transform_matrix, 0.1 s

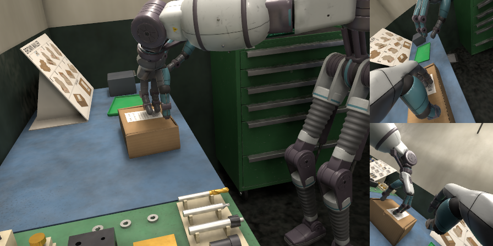R 662 -78 1024, 70 13 -71, 69 14 71, 19, tips 21 38 153, 30 78 154, 6 78 154. L 763 99 938, 0 13 -99, -3 99 13, 68, tips 22 -13 153, 30 -102 155, 6 -101 154. Base. Camera 1034 920 1243, -36 -85 -38, -91 41 -9
right matrix: -0.188 0.691 0.698 0.662 0.982 0.140 0.125 -0.078 -0.011 0.709 -0.705 1.024; gripper: 0.019; thumb: 0.021 0.038 0.153; index: 0.030 0.078 0.154; middle: 0.006 0.078 0.154
left matrix: -1.000 -0.029 -0.004 0.763 -0.030 0.991 0.132 0.099 0.000 0.132 -0.991 0.938; gripper: 0.068; thumb: 0.022 -0.013 0.153; index: 0.030 -0.102 0.155; middle: 0.006 -0.101 0.154
base: 0.000 0.000 0.000

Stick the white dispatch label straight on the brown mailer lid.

right matrix: -0.188 0.691 0.698 0.663 0.982 0.140 0.126 -0.079 -0.011 0.709 -0.705 1.023; index: 0.030 0.077 0.154; middle: 0.006 0.077 0.154
left matrix: -1.000 -0.030 -0.005 0.764 -0.031 0.990 0.139 0.100 0.001 0.139 -0.990 0.940; gripper: 0.069; index: 0.029 -0.102 0.155; middle: 0.006 -0.102 0.154
